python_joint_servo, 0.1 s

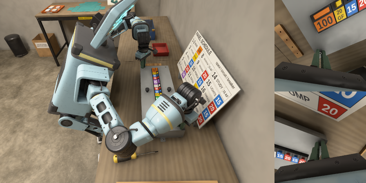R joints 102 80 -49 102 91 -109 -1, 443 -500 935, 2 0 -100, 38 -93 0, 8. L joints 141 19 -91 113 108 -88 41, 399 26 935, -1 1 -100, -79 -61 0, 8. Torso joints 312. Base. Camera 160 -884 1565, 15 72 -68, 97 -23 -2
right.servo_j([1.780, 1.400, -0.854, 1.785, 1.582, -1.909, -0.020])
right.gripper.move(0.008)
left.servo_j([2.469, 0.333, -1.594, 1.967, 1.886, -1.538, 0.707])
left.gripper.move(0.008)
torso.move(0.312)
base.move(0.000, 0.000, 0.000)

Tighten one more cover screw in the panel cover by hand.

right.servo_j([1.759, 1.402, -0.843, 1.783, 1.586, -1.906, 0.492])
right.gripper.move(0.000)
left.servo_j([2.420, 0.325, -1.545, 1.968, 1.852, -1.585, 0.241])
left.gripper.move(0.000)
